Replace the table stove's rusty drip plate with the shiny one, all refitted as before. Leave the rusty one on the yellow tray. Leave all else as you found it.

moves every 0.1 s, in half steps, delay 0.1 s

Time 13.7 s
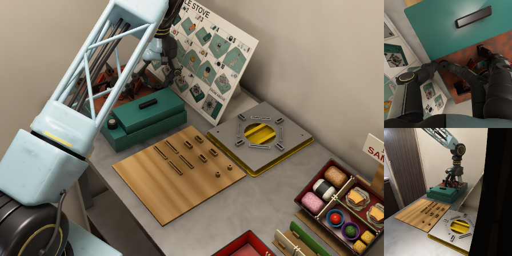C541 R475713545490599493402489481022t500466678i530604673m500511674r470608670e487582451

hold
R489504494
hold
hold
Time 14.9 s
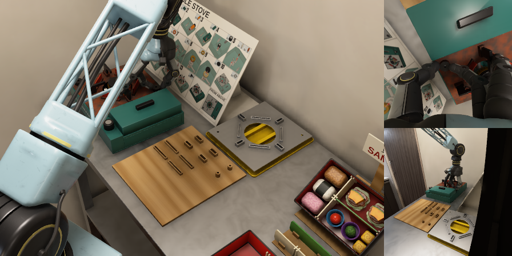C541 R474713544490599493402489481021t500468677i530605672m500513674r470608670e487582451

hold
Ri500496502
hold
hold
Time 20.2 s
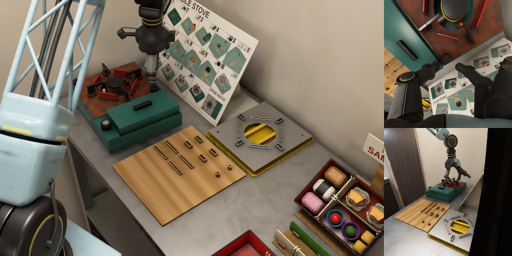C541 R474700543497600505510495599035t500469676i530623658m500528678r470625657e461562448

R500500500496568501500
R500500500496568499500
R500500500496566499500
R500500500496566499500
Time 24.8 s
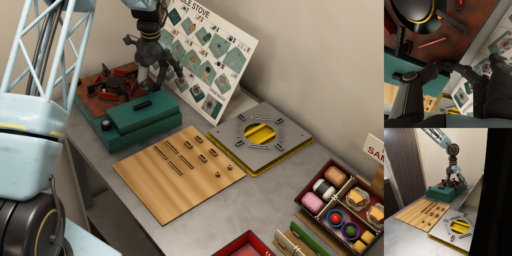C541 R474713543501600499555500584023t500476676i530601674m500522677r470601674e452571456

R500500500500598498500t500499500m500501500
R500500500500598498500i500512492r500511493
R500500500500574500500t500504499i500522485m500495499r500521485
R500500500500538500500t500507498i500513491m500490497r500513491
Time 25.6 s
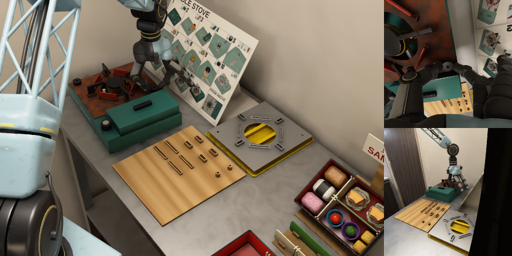C541 R474713543501600499588499547021t500476675i530611667m500521677r470611667e446571458

R500498500500414502500t500505499i500497502m500493498r500497502
R502498500500448500500t500500499i500503499m500498500r500503498
R502500498500494500500t500499500i500505497m500500499r500505497
R500500498500548500500t500499500
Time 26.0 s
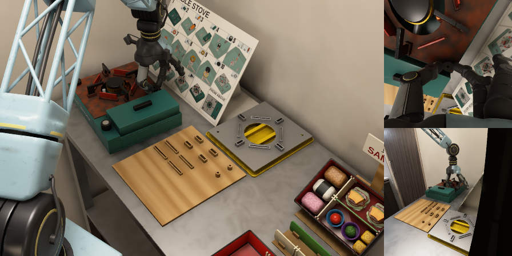C541 R474713543502600499554500584023t500476675i530610669m500522678r470609669e452571456

R500500500500586500500t500499500m500501500
R500500500500598500500t500498500m500501500
R500500500500594498500t500501500i500514489r500514489
R500500500500566498500t500505499i500511492m500495499r500511492
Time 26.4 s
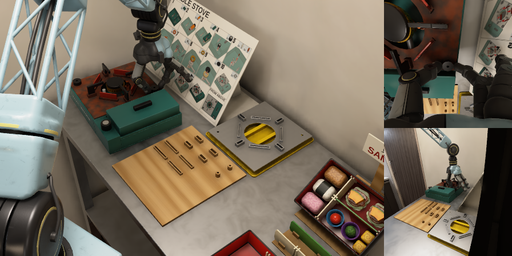C541 R474713543501600498589500545026t500474676i530611668m500523678r470611668e446571458

R498500500500528498500t500508498i500501499m500490497r500501499
R502500500500474500500t500509497i500492506m500488496r500493506
R500500500500426502500
R500500500500404502500i500492505m500489497r500492506
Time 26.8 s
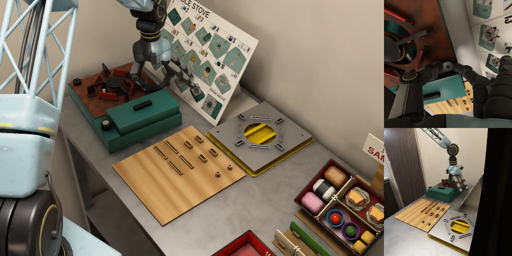C541 R474713543501600498594499533021t500476675i530615665m500521677r470616664e445571458

R500498500500400502500i500492505r500493505
R500498500500420500500t500504499i500498502m500495499r500498501
R500500500500454500500t500499500i500505497m500499500r500504497
R500500500500504500500m500501500
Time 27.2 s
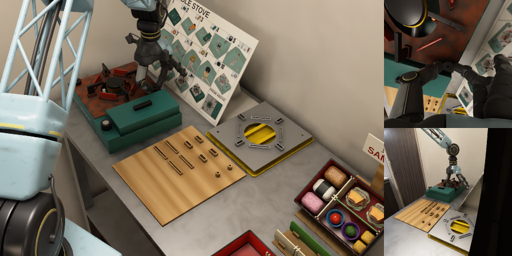C541 R474713543502600499559500581021t500476675i530609669m500521677r470610669e451571457

R500500500500558500500t500499500r500504497
R500500500500590500500t500499500i500501499m500501500
R500500500502600500500t500499500
R502500498502592498500t500501500i500510491m500498500r500510492
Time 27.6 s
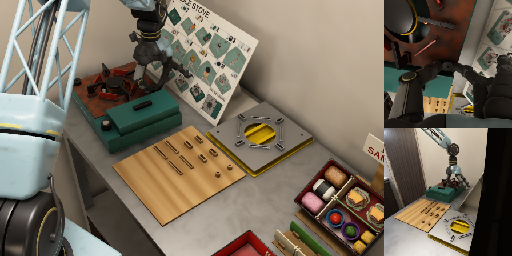C541 R473713543501600498581500558026t500475675i530614666m500523678r470614665e447571457

R500498498500560498500t500505499i500507494m500493498r500506495
R500500500500518500500t500508498i500498502m500489497r500499501
R502500500500462500500t500508498i500493505m500488496r500492506
R500500500500418500500t500508498i500492506m500488496
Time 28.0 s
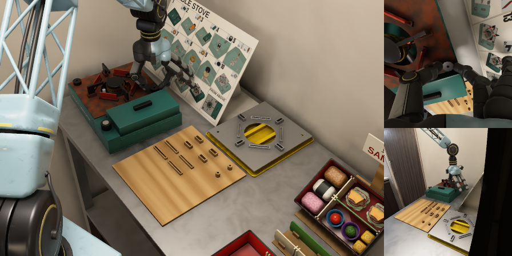C541 R474713543501600499599499517022t500476675i530620661m500521677r470620661e442572458

R500500500498402502500i500492505r500492506
R500500500498402502500t500507498i500493504m500490497r500493505
R500500498500428502500t500503499i500499501m500495499r500498501
R500500498500462500500t500499500i500504497m500501500r500504497
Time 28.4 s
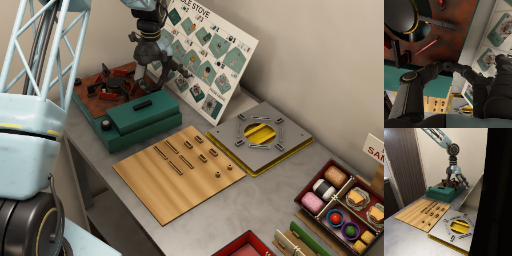C541 R474713543501600498567500575021t500476675i530609668m500521677r470611668e450571457

R500500500500516500500i500505497
R500500500500566500500t500499500
R500500500502594498500t500499500m500500499
R500500500502600498500t500498500m500501500
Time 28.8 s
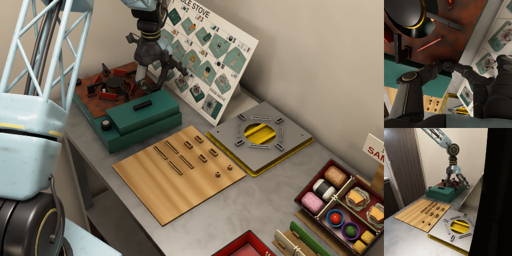C541 R474713543501600498571500570024t500475675i530613666m500523678r470614666e450571457

R500500500500586500500t500502500i500511492m500498500r500510492
R502500500500552500500t500506498i500506496m500492498r500506495
R502500500500522498500t500509497i500496503m500487496r500499501
Ri500492506r500493506
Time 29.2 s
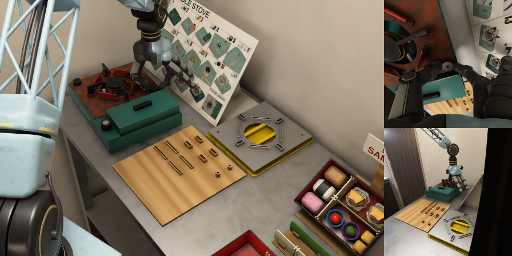C541 R474713543501600499599500517024t500475675i530621660m500522677r470620661e442572458

R500500500500500500500t500508498i500492506r500492506
Ri500492505r500493505
Ri500492505r500494504
R500498500500484500500i500492505r500493504
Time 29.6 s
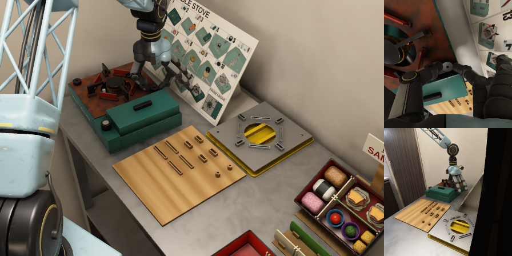C541 R474713543501600499599499514021t500476675i530611668m500520677r470612667e441572459

R500498498500446500500i500492505r500494504
R500500498500414500500i500492504r500494504
R500500498498402502500r500494503
R500498500498406502500t500506498i500498501m500491497r500498501
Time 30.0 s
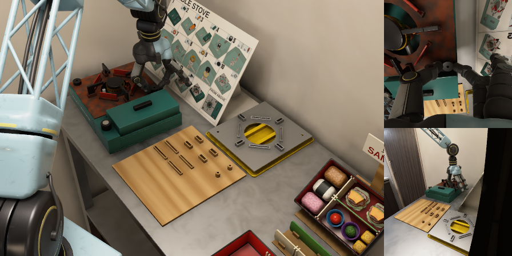C541 R474713543502600499582499557021t500476675i530600674m500521677r470604672e448571457

R500498500500434502500t500502499i500502499m500496499r500502499
R500498498500472500500t500499500i500503499m500499500r500504498
R500500498500526500500i500503499m500501500
R500500500500574500500t500499500
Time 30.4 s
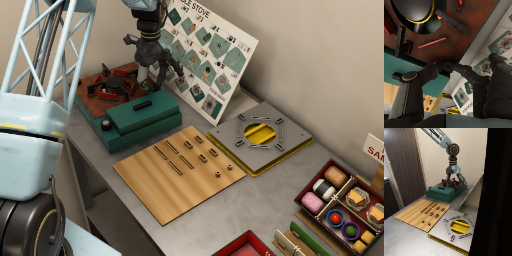C541 R474713543501600499554500584023t500476675i530600674m500522677r470605672e452571456

R500500500502596500500t500498500m500501500
R500500500502600498500t500498500
R500500500500580498500t500503499i500521485m500496499r500519486
R500500500500544500500t500507498i500516489m500491497r500513490
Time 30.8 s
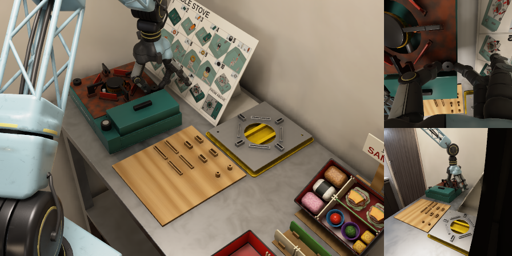C541 R474713543501600499596499527027t500473676i530603673m500523678r470606672e442572458

R502500500500496500500t500509498i500505496m500487496r500504497
R502500498500442500500i500495504r500493505
R500500498500410500500i500492506r500492505
R500498498498402502500t500508498i500492505r500492505
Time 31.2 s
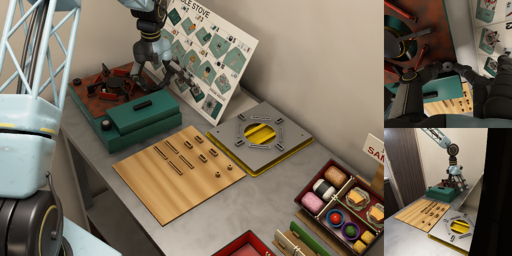C541 R474713543501600499594499535021t500476675i530614666m500521677r470614666e444571458

R500498498498408502500t500505499i500496502m500492498r500496503
R500500498500440500500t500501499i500503498m500497499r500502499
R502500498500482500500t500499500i500507496m500500499r500505497
R500500500500536500500t500499500m500500499
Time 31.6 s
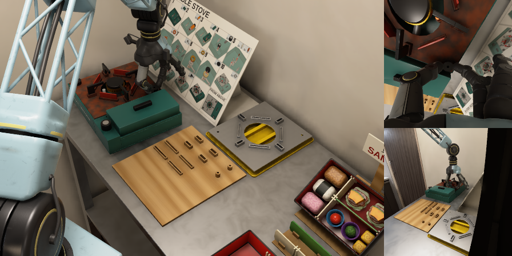C541 R474713543501600499556500583022t500476675i530608669m500522677r470608670e452571456

R500500500500580500500t500498500m500500499
R500498500502598498500m500501500
R500500500502598498500i500508493m500502501r500512491
R500500500500572500500t500504500i500510492m500497500r500511491
